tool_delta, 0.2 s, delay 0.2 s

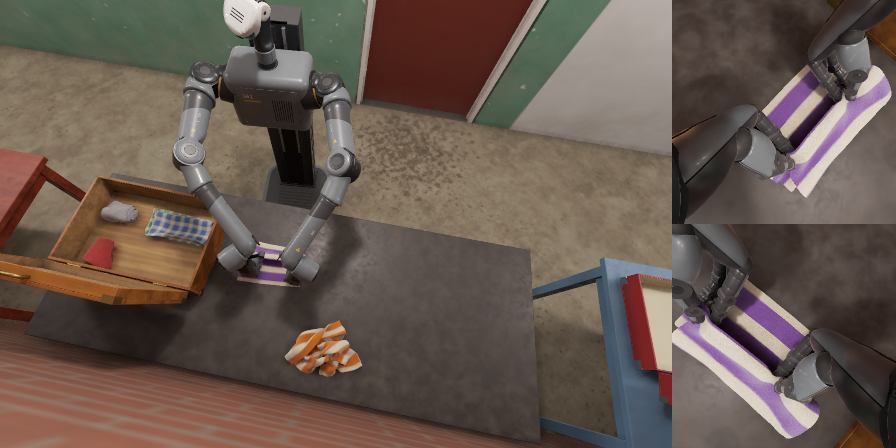R -271 1200 360, 12 70 70, 1 71 -71, 1, tips 15 36 124, 24 52 125, 6 55 124, -13 47 121. L -132 1197 336, -2 71 71, 43 -64 64, 3, tips 16 -33 124, 24 -52 125, 6 -53 124, -13 -48 121. Base. Camera 1999, 2 92 39, 100 -3 0

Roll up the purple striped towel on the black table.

R499500498500500500499t505528486i499488493m500496497r499508500 L498501499500499500497t504469485i499514493m500503497r499494501 B500500500
